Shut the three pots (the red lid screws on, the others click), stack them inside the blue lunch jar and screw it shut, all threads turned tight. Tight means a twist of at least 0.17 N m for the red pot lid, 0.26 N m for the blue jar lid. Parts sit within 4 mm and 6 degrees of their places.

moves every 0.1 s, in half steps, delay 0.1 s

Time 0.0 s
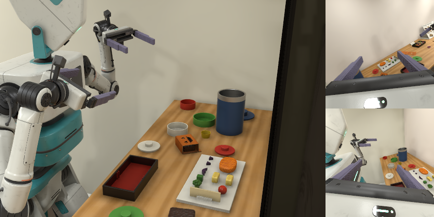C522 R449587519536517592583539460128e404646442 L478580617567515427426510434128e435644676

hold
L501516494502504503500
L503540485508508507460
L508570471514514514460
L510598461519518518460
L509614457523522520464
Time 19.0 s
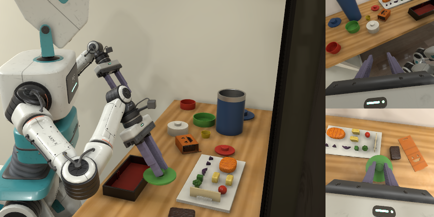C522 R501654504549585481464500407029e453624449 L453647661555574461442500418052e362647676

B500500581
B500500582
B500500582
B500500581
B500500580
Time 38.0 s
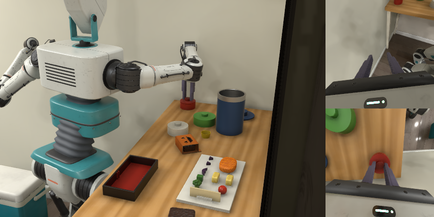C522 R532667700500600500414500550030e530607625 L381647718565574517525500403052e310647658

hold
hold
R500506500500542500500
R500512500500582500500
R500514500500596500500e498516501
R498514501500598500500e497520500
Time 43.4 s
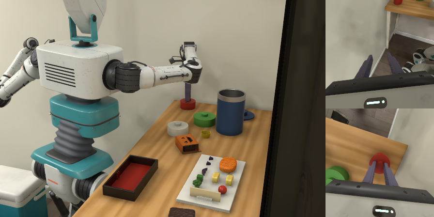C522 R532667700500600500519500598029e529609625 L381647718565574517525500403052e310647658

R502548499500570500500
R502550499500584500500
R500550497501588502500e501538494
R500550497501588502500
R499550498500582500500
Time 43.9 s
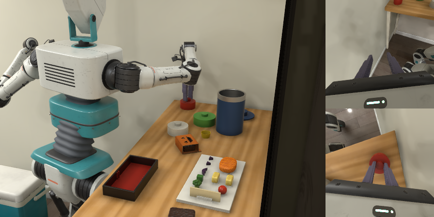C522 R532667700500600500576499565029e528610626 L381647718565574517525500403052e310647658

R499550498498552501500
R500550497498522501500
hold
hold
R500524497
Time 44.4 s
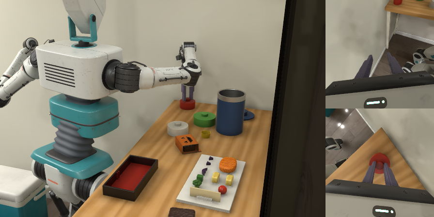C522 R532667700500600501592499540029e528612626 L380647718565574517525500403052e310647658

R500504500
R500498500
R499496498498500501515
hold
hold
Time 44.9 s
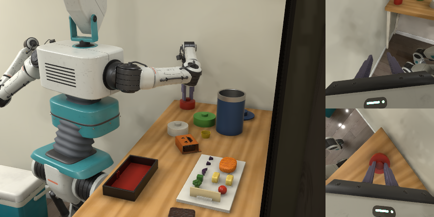C522 R532667700500600500592500539029e528611626 L381647718565574517525500403052e310647658

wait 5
R500502500
R500502500500500500460
R500502500500500500460
R500502500500500500460
hold
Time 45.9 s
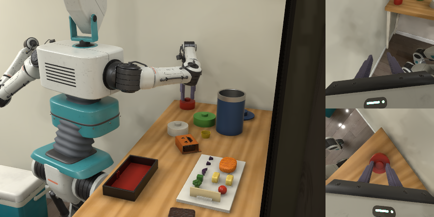C522 R532667700500600500592500539036e528611626 L381647718565574517525500403052e310647658

R500500500500500500470
hold
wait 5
R500482500
R500460500
R500430500
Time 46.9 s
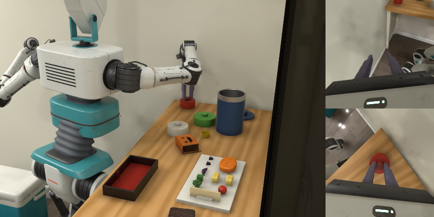C522 R532664700500600500592500539029e528611626 L381647718565574517525500403052e310647658

R502408499
R505390491500496500500e504426499 Le500502500
R511386478500492500500e509408485
R523390459500488500500e517404464
R535404441500482500500e523412446
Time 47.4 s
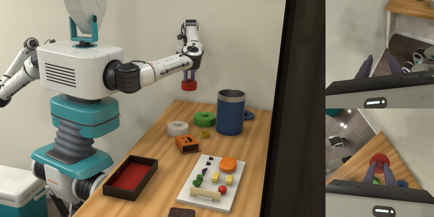C522 R534638697500600500590500543029e529594625 L381647718565574517525500403052e310647658

R546428423500474500500e532432428
R555450408498470501500e535452416
R560466402498468501500e535470409
R560472399498466501500e528476406
R560474399500466500500e524484412
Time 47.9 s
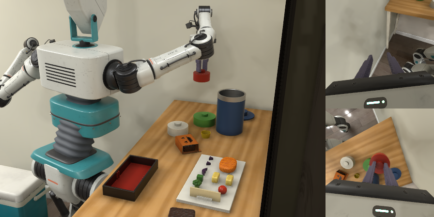C522 R548622674500600501576500565029e538577605 L381647718565574517525500403052e310647658

R560474399499468498500e516482414
R560476399497468500500e509488419
R557476404498468501500e504490425
R546480423500474500500e502492445
R534486443499482498500
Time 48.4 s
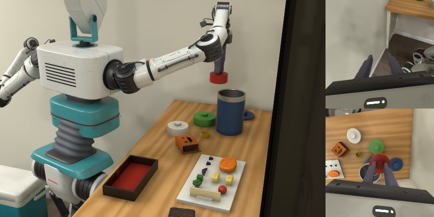C522 R564615647499600501553500585029e542574581 L381647718565574517525500403052e310647658

R518492471499490498500
R507496492499496498500
hold
hold
hold
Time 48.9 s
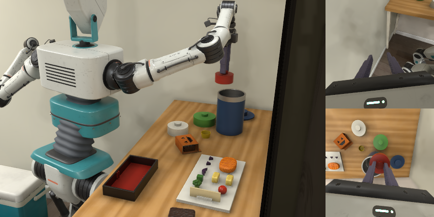C522 R567614641500600500547500588029e542574576 L381647718565574517525500403052e310647658

R513508477
R525518454
R534532443501500502500
R533546445500500503500
R519564467
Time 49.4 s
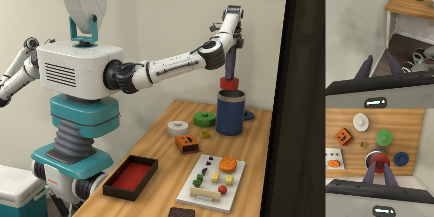C522 R573619632500600501548500588029e543577569 L381647718565574517525500403052e310647658

R507578489
R500586500
R500586500
R500584500e500518484
R498578501e500516487
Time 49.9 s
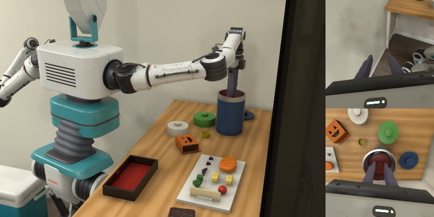C522 R574641629499600500547501588029e544586562 L381647718565574517525500403052e310647658

R498560501
R500550500
R500554500
R500564500
R502558499
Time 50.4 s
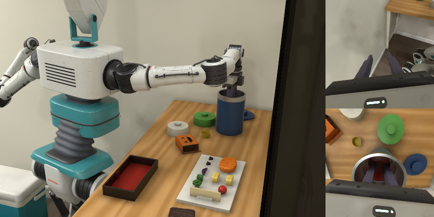C522 R574658629499600500547501588029e545591561 L381647718565574517525500403052e310647658

R500544500
R499524498
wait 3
R500504500
R500502500500500500513
hold
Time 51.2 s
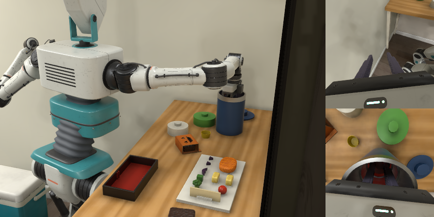C522 R574665629499600500547500588029e545593561 L381647718565574517525500403052e310647658

hold
hold
hold
R500498500
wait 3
R500480500
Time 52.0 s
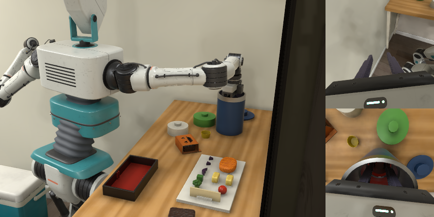C522 R574665629499600500547500588042e545593560 L381647718565574517525500403052e310647658

R500456500
R498426501
R500402500
R500386500e496462511
R498380501500500500500
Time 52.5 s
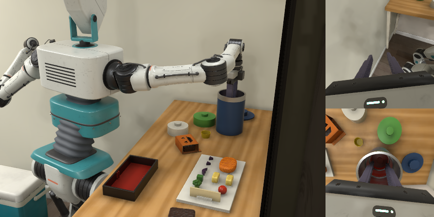C522 R574647629499600500548500588042e544590561 L381647718565574517525500403052e310647658

R486380501505504496500
R470392501512508493500
R443434499523514487500
R420476499532520482500
R406510498530526486510
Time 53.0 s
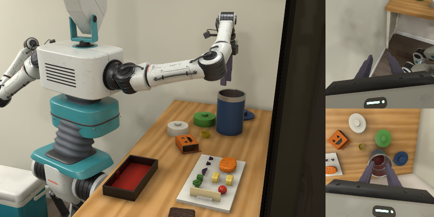C522 R565622629508599513554485583042e542584556 L381647718565574517525500403052e310647658

R397536495520526497500
R394562492507526505500
R396578488493524513500
R399586486483522521500
R404590485477522523500e511490527
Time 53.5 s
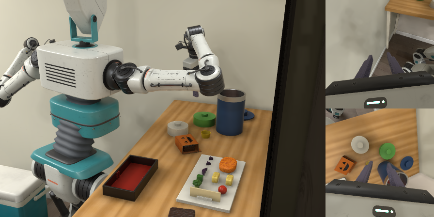C522 R538635627512598518572478566052e539592543 L381647718565574517525500403052e310647658

R416582485476520519500e513484536
R434564488480514516500e512484534
R457540491486508511500e508492527
R482516496494504505500
hold
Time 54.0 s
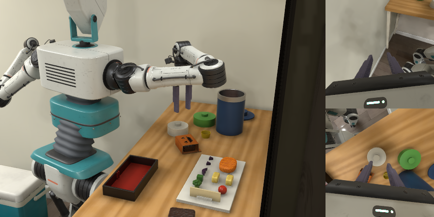C522 R521652624501600500582500557052e542589552 L381647718565574517525500403052e310647658

hold
R489520499
R480542498
R482558499
R487564500501500502500
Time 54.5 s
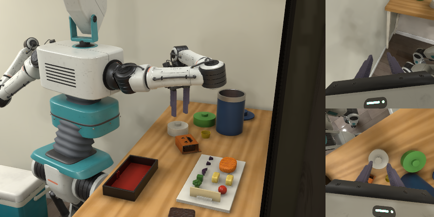C522 R518658624500600500582500557052e542590553 L381647718565574517525500403052e310647658

R493554501
R497536500
R500516500
hold
hold
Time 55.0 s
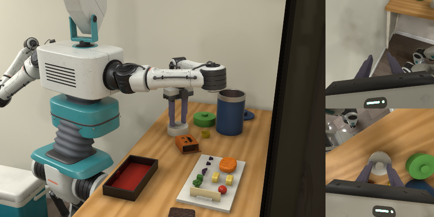C522 R517668624500600500582500557052e543593553 L381647718565574517525500403052e310647658

R500500500500500500460
R500500500500500500460
R500500500500500500460
hold
R500500500500500500465
hold
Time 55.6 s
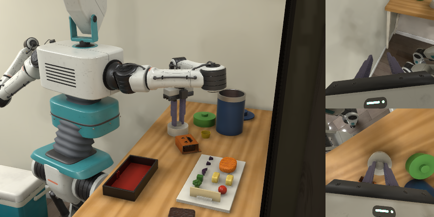C522 R517668624500600500582500557029e543593553 L381647718565574517525500403052e310647658

hold
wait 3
R500482500
R500460500
R500432500
R503408500
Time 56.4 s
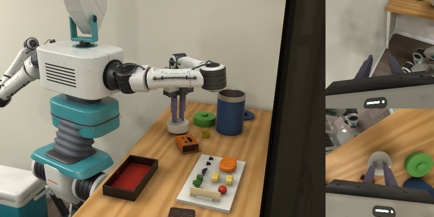C522 R517662623500600500582500557028e543592553 L381647718565574517525500403052e310647658

R506392501500502500500e495466504
R507384502e495456509
R514382504500506500500
R524384504498510501500
R540392509498516501500
